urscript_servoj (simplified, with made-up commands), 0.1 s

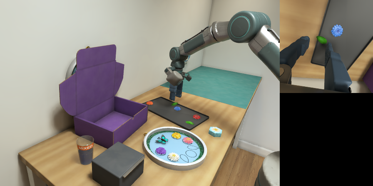R joints 19 48 72 2 60 -18, 668 -210 870, -1 4 -100, 3 100 4, 49. Torso joints 110. Base. Camera 162 686 1292, 60 -71 -37, -75 -66 5
servoj([0.3297, 0.8419, 1.2614, 0.0359, 1.0536, -0.3169])
rq_move(115)
set_torso([0.110])
set_base([0.000, 0.000, 0.0000])

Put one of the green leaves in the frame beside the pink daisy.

servoj([0.3168, 0.8367, 1.2756, 0.0086, 1.0306, -0.0501])
set_base([0.000, 0.000, -0.0001])
